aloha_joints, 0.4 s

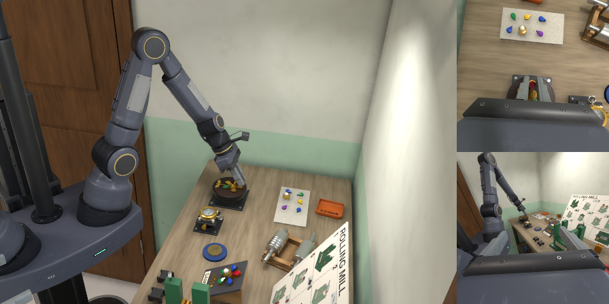R joints 42 24 18 105 48 93 49, 381 -184 277, -7 100 -7, 100 7 -1, 110. L joints 88 6 17 124 48 14 -85, 235 555 83, 40 27 -88, 56 -83 0, 15. Torso joints 537. Camera 1036 -245 876, -63 58 -52, 67 74 2
[1.542, 0.102, 0.301, 2.157, 0.832, 0.242, -1.486, 0.14, 0.728, 0.410, 0.314, 1.830, 0.835, 1.623, 0.857, 1.00, 0.537]

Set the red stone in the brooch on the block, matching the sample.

[1.572, 0.137, 0.336, 2.163, 0.923, 0.208, -1.587, 0.11, 0.728, 0.410, 0.314, 1.830, 0.835, 1.622, 0.857, 1.00, 0.537]
